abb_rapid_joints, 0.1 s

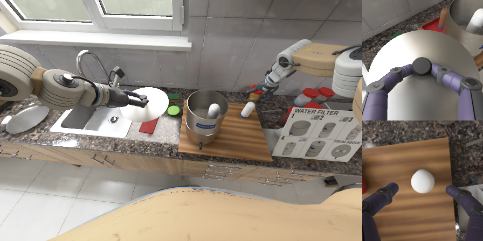R joints 94 36 -128 45 -53 17 -139, 544 -500 208, 24 -10 -97, -38 -92 0, 71, tips 0 -45 145, 0 43 146. L joints 79 42 -68 124 -64 -24 -155, 447 99 371, 51 -54 -67, -72 -69 0, 20, tips 0 17 145, 0 -19 145. Torso joints 708. Base. Head -7 54. Camera 89 -10 707, 58 -7 -82, -12 -99 0
T_ROB_R: MoveAbsJ [93.8,35.7,-127.9,44.7,-52.6,17.2,-138.7], vmax, fine, tool0;
T_ROB_R: g_MoveTo 71.5;
T_ROB_R: Set_thumb [0.0,-44.7,145.5];
T_ROB_R: Set_index [0.0,43.4,146.2];
T_ROB_L: MoveAbsJ [78.8,42.0,-68.3,123.9,-63.8,-24.1,-155.5], vmax, fine, tool0;
T_ROB_L: g_MoveTo 19.6;
T_ROB_L: Set_thumb [0.0,17.5,144.9];
T_ROB_L: Set_index [0.0,-18.8,145.2];
Set_torso [707.8];
Set_base [0.0,0.0,0.0];
Set_head [-6.8,54.3];

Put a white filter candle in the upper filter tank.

T_ROB_R: MoveAbsJ [91.7,35.3,-127.8,43.3,-50.9,17.1,-138.3], vmax, fine, tool0;
T_ROB_R: g_MoveTo 60.6;
T_ROB_R: Set_thumb [0.0,-38.8,146.5];
T_ROB_R: Set_index [0.0,38.4,147.2];
T_ROB_L: MoveAbsJ [78.8,42.0,-68.3,123.9,-63.8,-24.1,-155.4], vmax, fine, tool0;
T_ROB_L: g_MoveTo 5.1;
T_ROB_L: Set_thumb [0.0,-9.7,130.9];
T_ROB_L: Set_index [0.0,23.1,119.2];
